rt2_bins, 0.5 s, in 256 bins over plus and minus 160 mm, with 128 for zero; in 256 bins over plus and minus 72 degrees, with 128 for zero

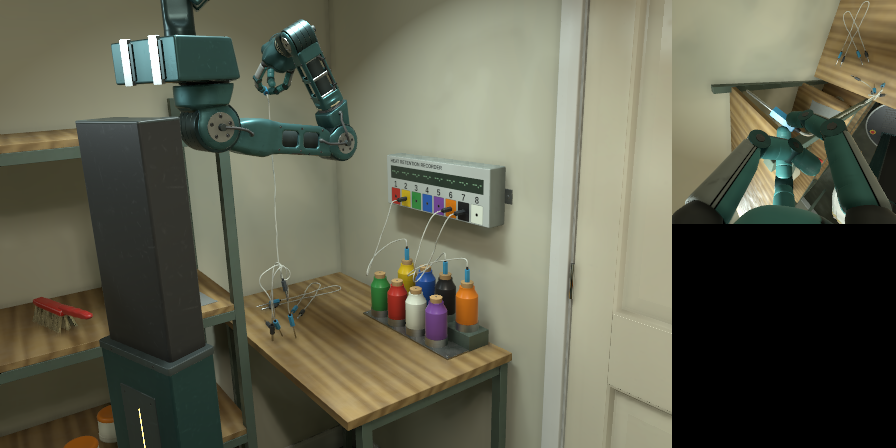R 406 136 742, 23 70 -68, -51 -50 -70, 19, tips 0 29 106, 11 6 152, -10 6 152. Base. Camera -727 -948 755, 77 59 -25, 60 -80 -5

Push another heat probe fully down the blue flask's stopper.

0 138 103 128 128 128 119 229 128 128 128 128 128 128 128 128 128 128 128 128
